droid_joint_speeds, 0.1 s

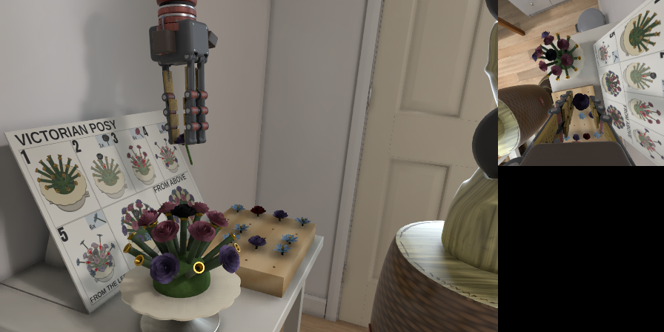R joints 5 8 21 88 6 70 -74, 562 -18 268, -13 12 -99, 90 -39 -16, 34. Torso joints 132. Base. Camera 368 641 390, 11 -96 -25, -99 -14 7

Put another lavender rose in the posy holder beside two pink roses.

[-0.51, 0.42, -0.20, -0.48, -0.20, 0.56, 0.89, 0.76, 0.000, 0.000, 0.000, 0.00]
